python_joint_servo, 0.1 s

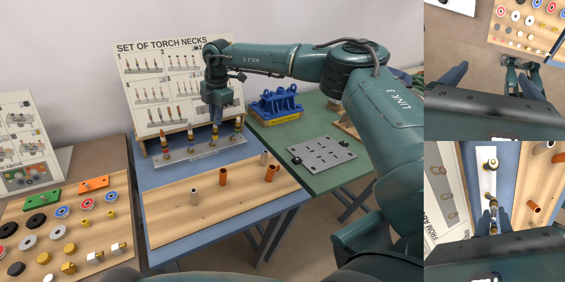R joints 99 36 -104 68 -80 85 -71, 577 -257 959, 0 0 -100, -98 -20 0, 20. L joints 5 107 11 124 113 -94 36, 314 364 1067, 0 0 -100, 0 -100 0, 110. Torso joints 379. Base. Head -24 41. Camera 106 -34 1315, 69 -31 -65, -41 -91 0
right.servo_j([1.730, 0.626, -1.813, 1.189, -1.392, 1.481, -1.234])
right.gripper.move(0.020)
left.servo_j([0.085, 1.862, 0.201, 2.170, 1.973, -1.635, 0.629])
left.gripper.move(0.110)
torso.move(0.379)
base.move(0.000, 0.000, 0.000)
head.move(-0.419, 0.714)

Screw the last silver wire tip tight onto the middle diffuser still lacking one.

right.gripper.move(0.000)
